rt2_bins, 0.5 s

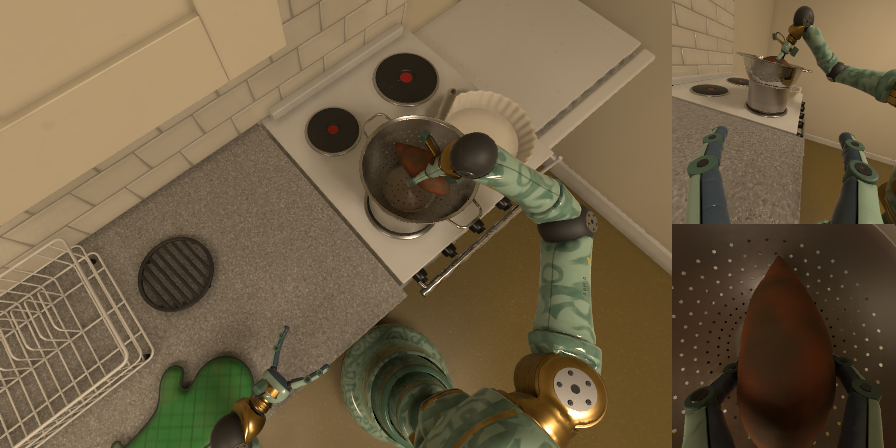R 453 -288 176, 39 -7 -92, 1 -100 8, 54, tips 0 -31 96, 0 34 97. L 335 109 159, 18 -98 -7, -97 -19 16, 83, tips 0 50 96, 0 -49 97. Camera 322 31 761, 25 -18 -95, -63 -77 -2

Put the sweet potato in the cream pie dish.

0 129 55 175 127 127 116 134 128 128 128 128 128 128 128 128 128 128 128 128 0 128 128 128 128 128 128
